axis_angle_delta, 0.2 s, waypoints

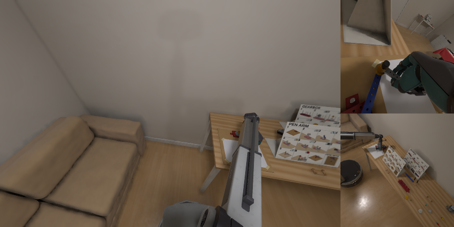R 663 -407 64, 3 -1 -100, -76 -65 -2, 13, tips 16 34 121, 23 62 123, 7 62 122, -7 29 64, -17 31 57. Base. Camera 36 183 872, 72 12 -68, 16 -99 0

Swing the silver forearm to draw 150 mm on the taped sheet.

position: -3.1 3.3 0.0; rotation: 0.07 0.00 -1.00 5.5; gripper: 0.1; thumb: 0.1 1.2 -0.4; index: -0.1 -0.4 -0.1; middle: 0.0 -0.6 -0.2; ring: 0.0 0.0 0.0; little: 0.1 0.0 0.1
base: 0.0 0.0 0.0
